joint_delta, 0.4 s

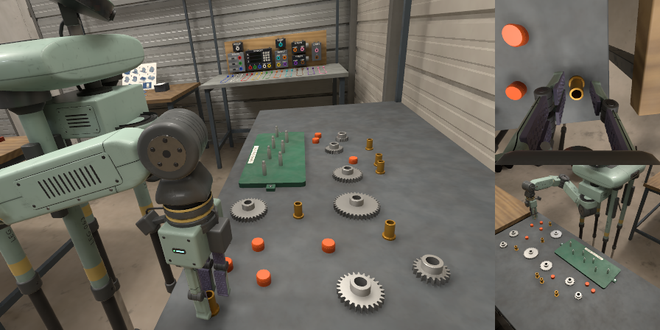R joints 109 100 -72 113 -74 102 -165, 491 -336 35, 0 0 -100, -14 -99 0, 33. Torso joints 565. Base. Camera 639 -640 387, -19 89 -41, 98 16 -11

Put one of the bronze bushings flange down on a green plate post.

R500500500500500500500474 B500500500
